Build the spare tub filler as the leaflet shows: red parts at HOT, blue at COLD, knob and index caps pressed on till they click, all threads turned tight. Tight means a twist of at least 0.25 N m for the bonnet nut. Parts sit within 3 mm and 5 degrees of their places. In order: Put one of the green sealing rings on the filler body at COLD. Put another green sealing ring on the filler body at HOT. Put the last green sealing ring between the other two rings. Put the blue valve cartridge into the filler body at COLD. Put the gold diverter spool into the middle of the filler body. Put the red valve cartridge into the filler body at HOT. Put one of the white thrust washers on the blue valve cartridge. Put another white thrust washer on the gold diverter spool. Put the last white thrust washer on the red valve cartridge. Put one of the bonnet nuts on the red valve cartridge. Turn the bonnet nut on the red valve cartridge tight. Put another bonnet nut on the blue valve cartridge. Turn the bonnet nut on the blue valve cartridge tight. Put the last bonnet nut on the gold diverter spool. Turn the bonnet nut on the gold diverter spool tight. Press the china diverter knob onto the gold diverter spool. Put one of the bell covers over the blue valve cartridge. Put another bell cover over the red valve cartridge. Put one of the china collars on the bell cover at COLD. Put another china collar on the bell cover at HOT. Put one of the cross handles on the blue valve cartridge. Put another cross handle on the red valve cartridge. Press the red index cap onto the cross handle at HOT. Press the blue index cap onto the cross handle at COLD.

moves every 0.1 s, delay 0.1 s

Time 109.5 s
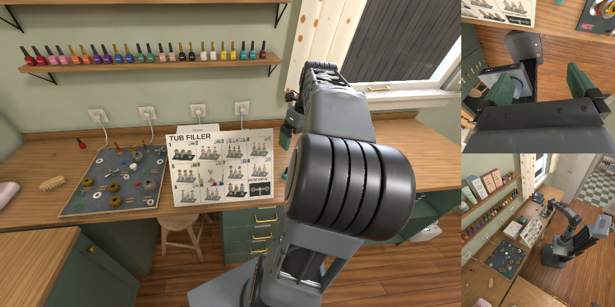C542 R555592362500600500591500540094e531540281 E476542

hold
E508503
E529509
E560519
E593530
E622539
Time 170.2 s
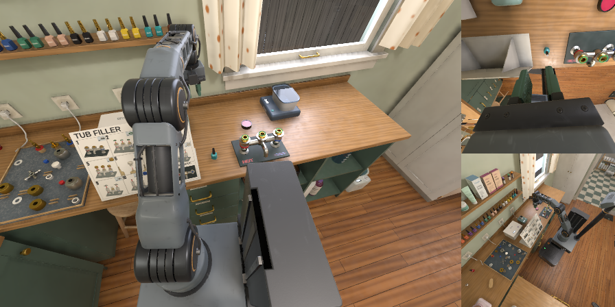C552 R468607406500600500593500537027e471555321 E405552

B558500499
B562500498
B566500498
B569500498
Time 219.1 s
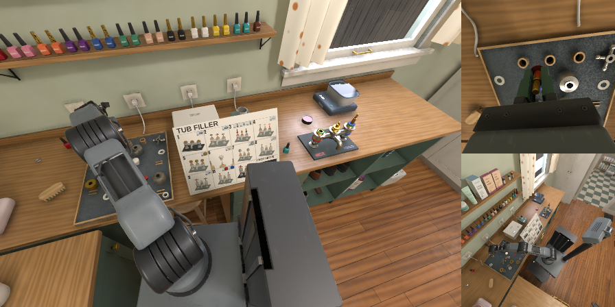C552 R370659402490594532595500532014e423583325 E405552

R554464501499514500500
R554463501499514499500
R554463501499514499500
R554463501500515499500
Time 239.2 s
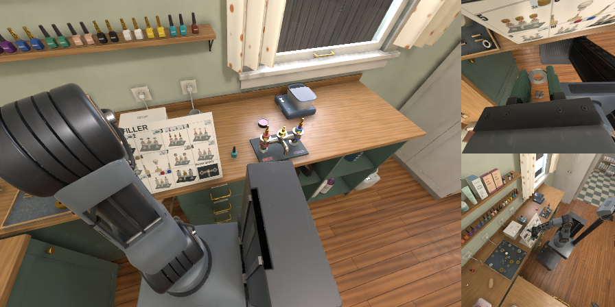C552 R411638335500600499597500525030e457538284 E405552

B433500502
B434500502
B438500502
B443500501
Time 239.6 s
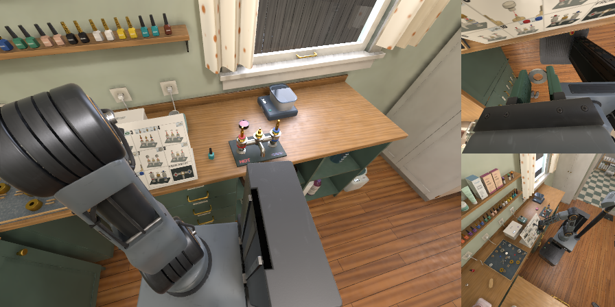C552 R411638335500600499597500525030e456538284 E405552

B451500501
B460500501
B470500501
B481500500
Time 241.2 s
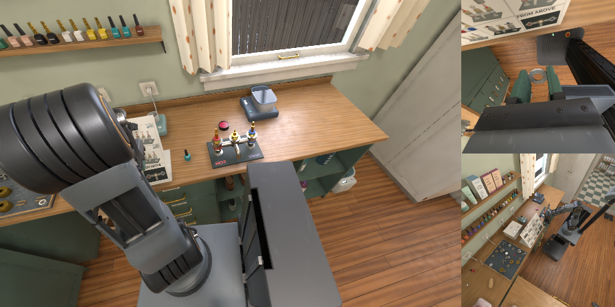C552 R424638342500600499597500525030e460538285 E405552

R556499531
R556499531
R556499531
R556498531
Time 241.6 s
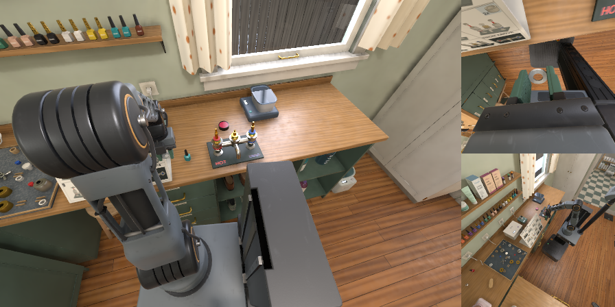C552 R444638353499600499597501525030e465538289 E405552

R556498531
R557498531500499499500
R556498531
R556499532
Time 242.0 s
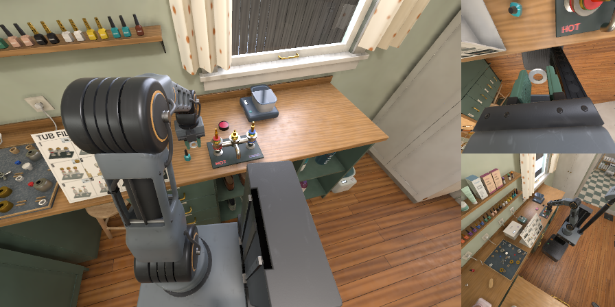C552 R471637368499600499597501526030e470541297 E405552

R556500533
R555501533
R555502534
R554503534
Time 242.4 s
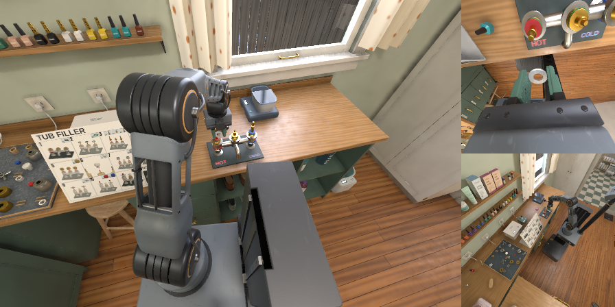C552 R495637381499600498596501526030e478547309 E405552

R553504535
R551504534501499500500
R544504529
R535504523
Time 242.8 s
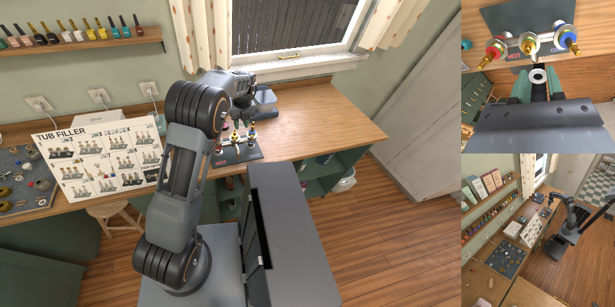C552 R517638395499600499596502527030e489559322 E405552

R524504517
R515503511
R507501505
hold
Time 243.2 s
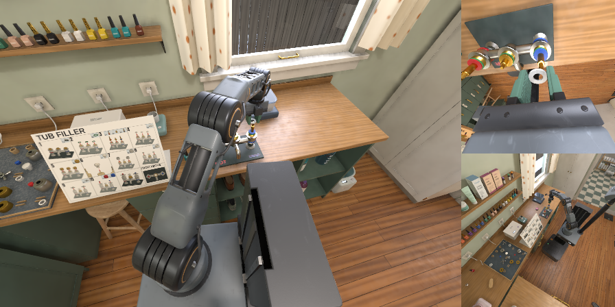C552 R528640402499600499596502527030e495569328 E405552

hold
hold
R500500500
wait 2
R500507501
R500513501
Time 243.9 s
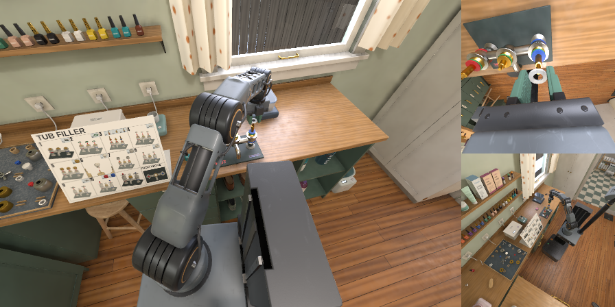C552 R529640403499600499596501527030e496569329 E405552

R500517500500502500500
R500516500500505500500
R500511500500512500500
R500506500500518499500
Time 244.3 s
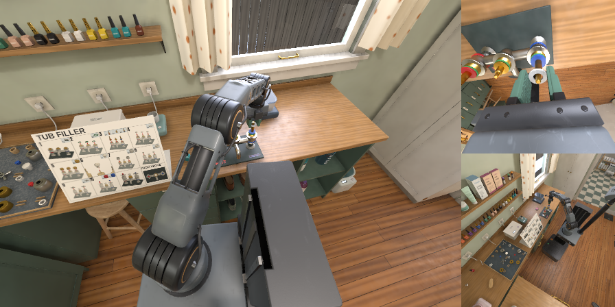C552 R529646403499600499597501524030e496571330 E405552

R500503500500521499500
R500503500500520500500
R500503500500517500500
R500502500500512500500
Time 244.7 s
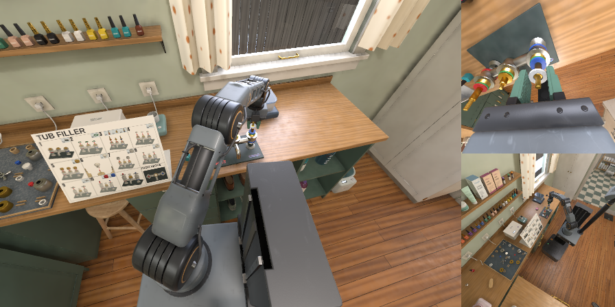C552 R529648403500600499600500496030e496572330 E405552

R499501500500506500500
R500500500500502500500
R500500500
hold
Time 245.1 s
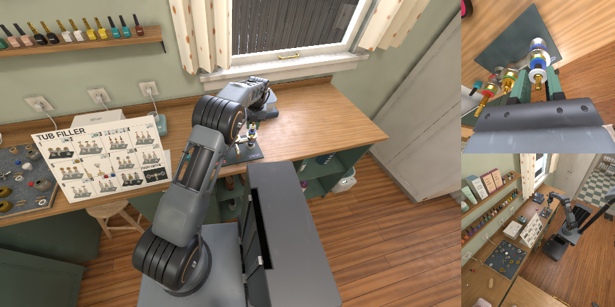C552 R529649403500600499599500484030e496572330 E405552

R500501500
R500505500
R500509499
R500512499
R500513500
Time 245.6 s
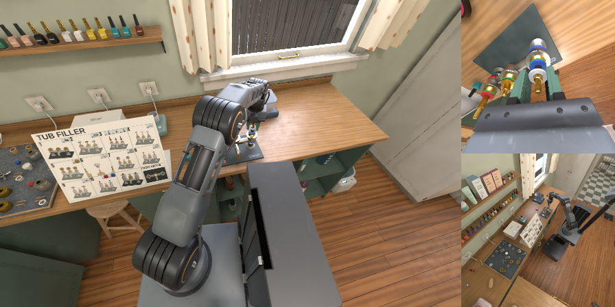C552 R529651403500600499599500484030e496573331 E405552

R500512500
R500509500500500500514
hold
hold
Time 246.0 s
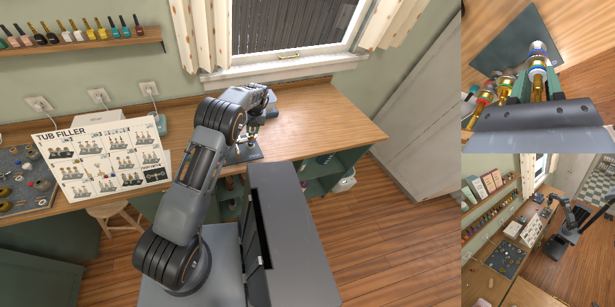C552 R529655403500600499599500484030e497575332 E405552

hold
hold
hold
hold
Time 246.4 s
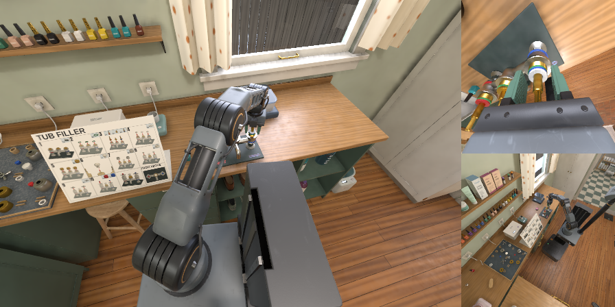C552 R529656403500600499599500484044e497575332 E405552

hold
R499490500
R499479500
R500466500
R497460499500501500503
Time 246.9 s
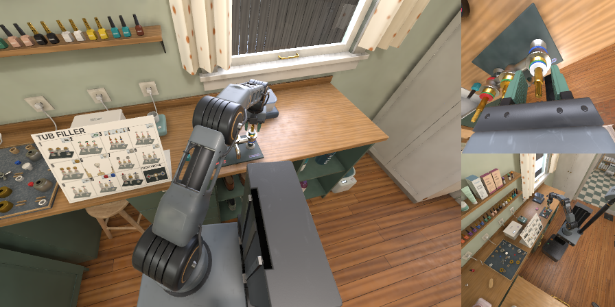C552 R529650403500600499599500484044e496573331 E405552

R482463497500506500500
R463470494500511500500
R449473492500515500500
R444473491500517500500
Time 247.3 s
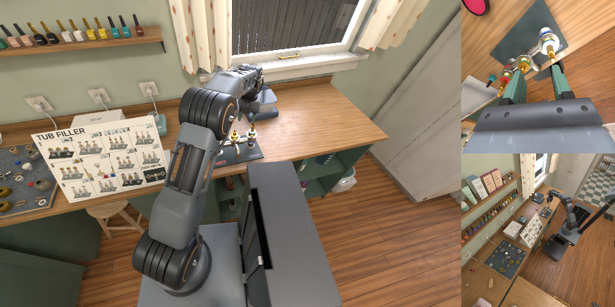C552 R519635402500600500596500473047e491564326 E405552

R441472491500518500500
R440472491499518500500
R440472490499518501500
R441473490500518501500
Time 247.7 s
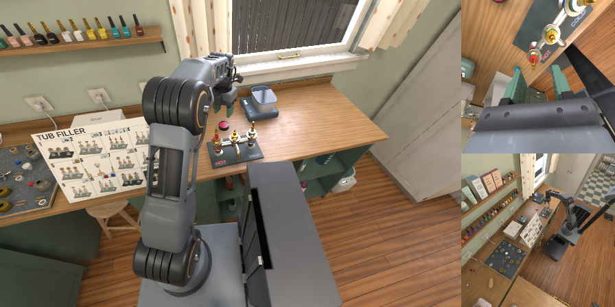C552 R494623398500600499586499449047e480554318 E405552

R442473491500518500500
R444474491499517500500
R451478493500515500500
R461482494500512501500
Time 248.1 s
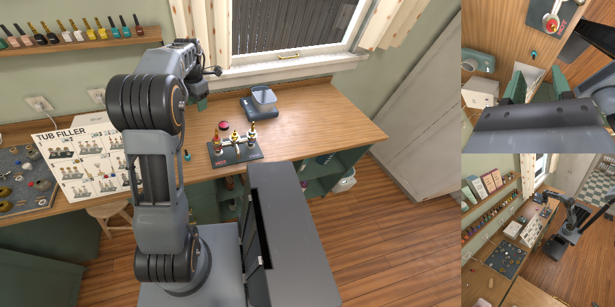C552 R470612394501600499570499429047e470548312 E405552

R473487496500508501500
R483492498500505500500
R491497499
hold
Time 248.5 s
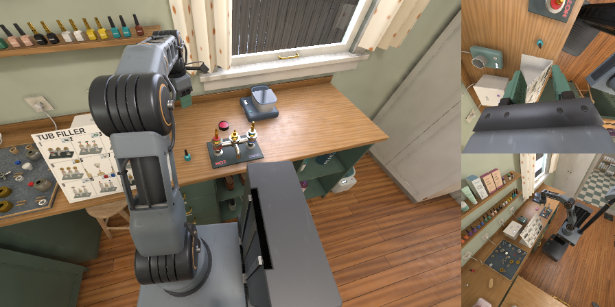C552 R459607393501600499562499422047e466547309 E405552

R500500500
hold
hold
B504500501
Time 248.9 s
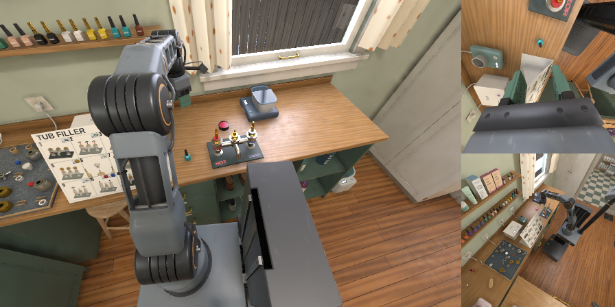C552 R459607393500600499562499422047e466547309 E405552

B511500501
B519500500
B527500500
B534500500
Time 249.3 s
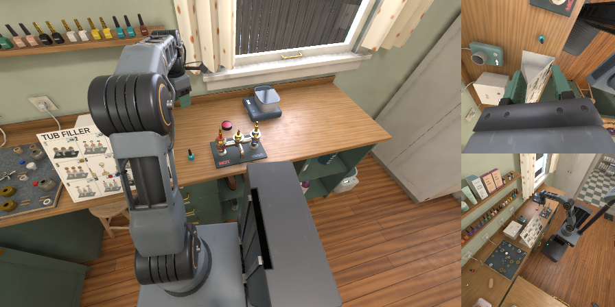C552 R459607393500600499562499422047e467547309 E405552

B541500500
B548500500
B554500500
B559500500
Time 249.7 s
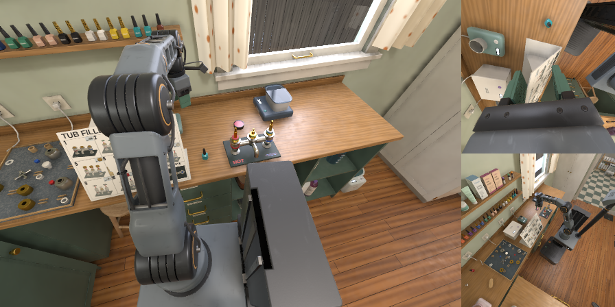C552 R459607393500600499562499422047e469547309 E405552

B564500500
B567500500
B570500500
B571500500
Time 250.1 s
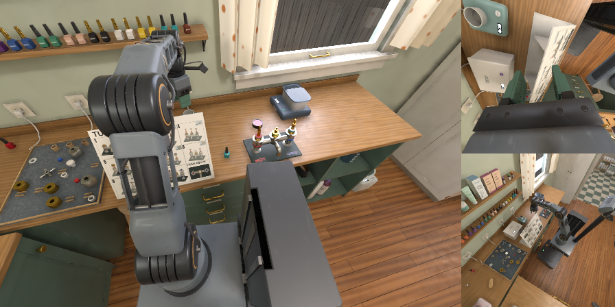C552 R459607393500600499562499422047e470547310 E405552

B572500500
B572500500
B572500500
B570500500
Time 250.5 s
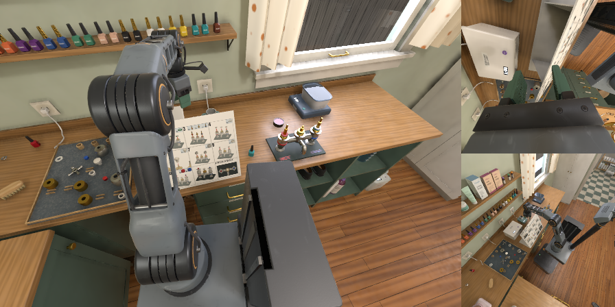C552 R459607393500600499562499422047e470547310 E405552

B567500500
B563500500
B559500500
B553500500
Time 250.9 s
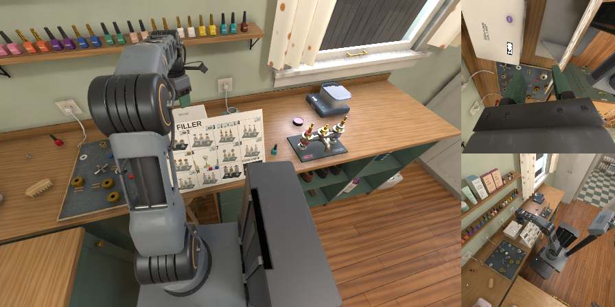C552 R459607393500600499562499422047e469547310 E405552

B547500500
B541500500
B535500501
B527500501
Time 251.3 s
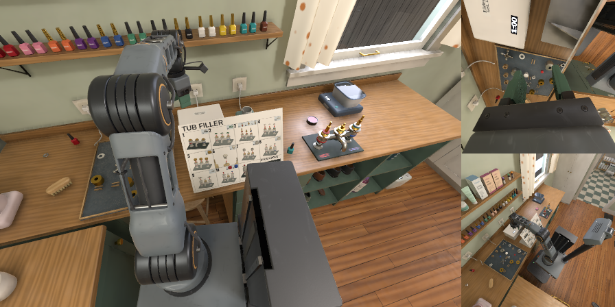C552 R459607393501600499562499422047e466547309 E405552

B519500500
B511500500
hold
hold
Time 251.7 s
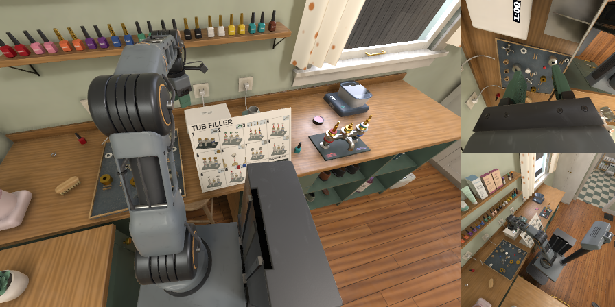C552 R459607393501600499562499422047e466547309 E405552

hold
hold
hold
hold
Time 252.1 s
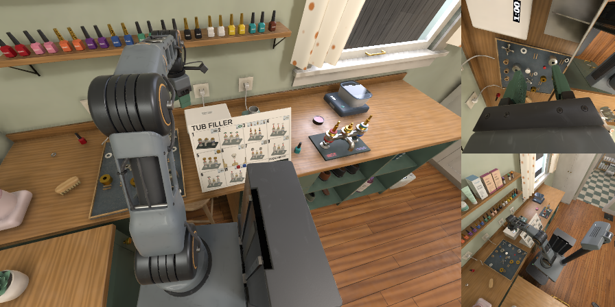C552 R459607393500600499562499422047e466547309 E405552

R493505501500503500500
R485510503500506500500
R474518506500510500500
R465525509500513500500
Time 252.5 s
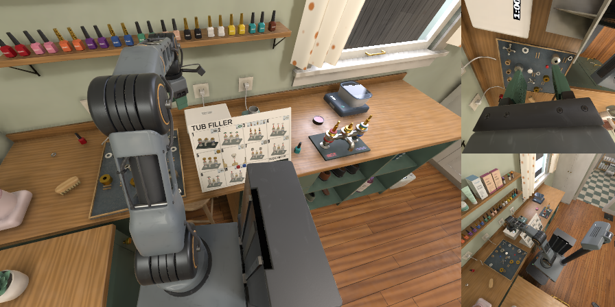C552 R455610394500600499557499418047e465547310 E405552

R460533510500515500500
R461540509500515500500
R469546507500512501500
R478550505500509501500
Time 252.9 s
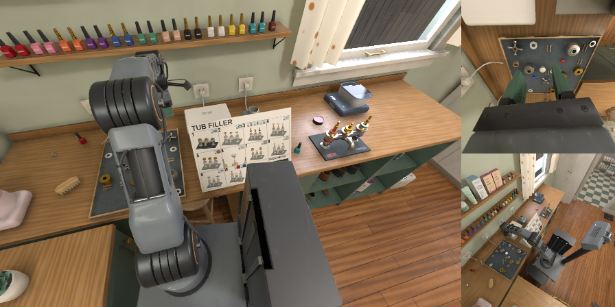C552 R439625398501600499538498408047e458553317 E405552

R485551503500506501500
R489551502501504500500
R492549502501503500500
R495548501
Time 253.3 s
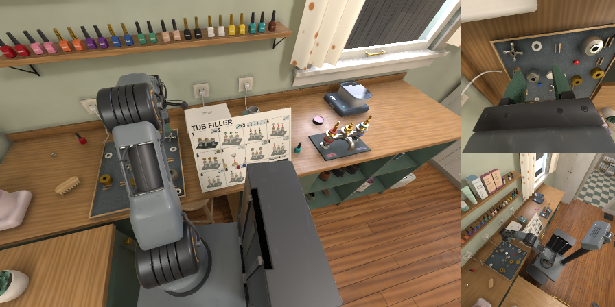C552 R432647399500600499530499405047e454560325 E405552

R497547501500501500500
R497544500500501500500
R498540500
R499536500
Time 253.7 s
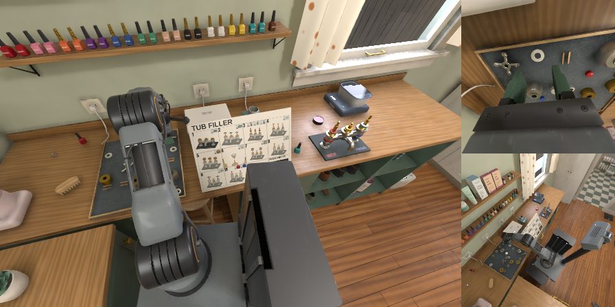C552 R431667399500600499529499404047e451569331 E405552

R500527500
R500517500
R500507500
hold
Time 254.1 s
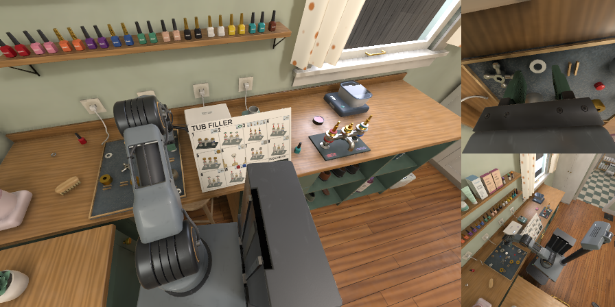C552 R431677399500600499529499404047e450575335 E405552

hold
hold
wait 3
R500509500
R500517500
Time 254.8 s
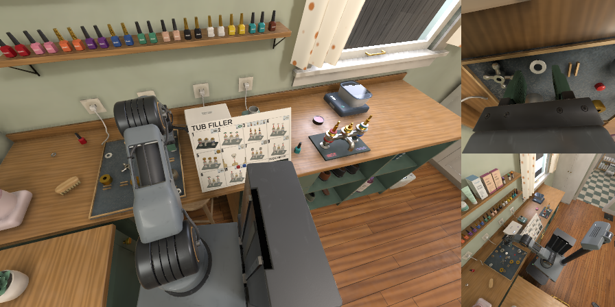C552 R431677399500600499529499404047e450575335 E405552

R500519500
R500514500
R500508499
hold
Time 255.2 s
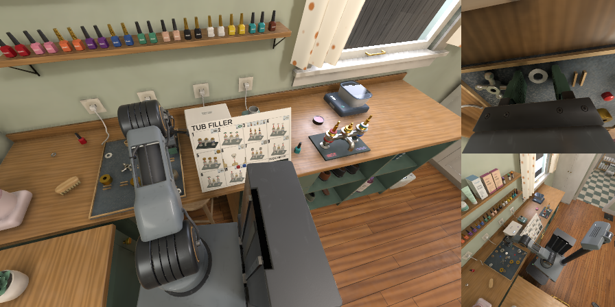C552 R431684399500600499529499404047e449580337 E405552

hold
R500501500500500500481
hold
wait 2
R500501499
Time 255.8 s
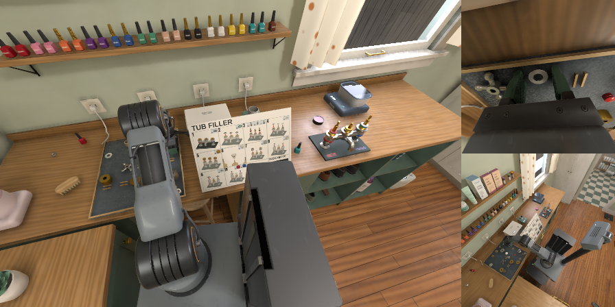C552 R431684400500600499529500404042e449580337 E405552

R500501499
hold
R500501499500500500497
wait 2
R500492500
R501481501499499500500
